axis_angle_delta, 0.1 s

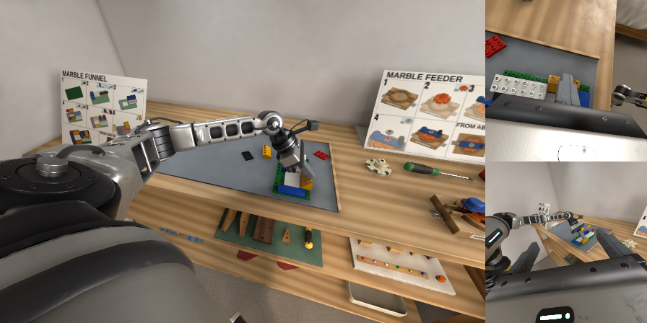R 369 -213 1134, 18 98 -9, 98 -18 1, 110. L 531 173 857, 31 -59 -74, -89 -46 -1, 0. Base. Head 43 40. Camera 101 57 1239, 56 52 -64, 68 -74 0

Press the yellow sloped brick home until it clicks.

right position: 0.1 0.1 0.0; rotation: -0.32 0.95 0.04 0.1
left position: -0.4 0.3 -2.1; rotation: 0.61 0.79 0.00 3.0; gripper: 0.0
base: 0.0 0.0 0.0
head: -0.1 0.0
